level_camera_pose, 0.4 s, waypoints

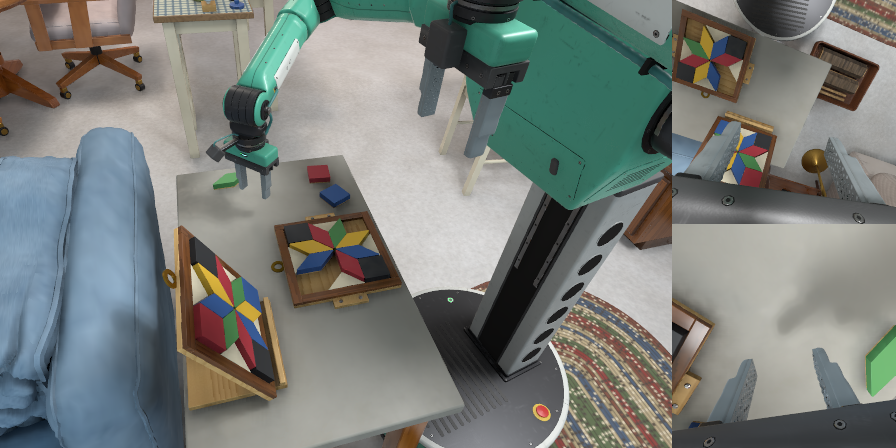R -155 656 797, 0 100 1, -87 -1 48, 53. L 141 260 441, -1 100 1, 44 1 -90, 79. Camera 724, 3 69 72, 100 -5 0
R461664449500600501413499548053 L535565360499600501544501410079

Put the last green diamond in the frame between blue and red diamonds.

R443666472500600501412499548053
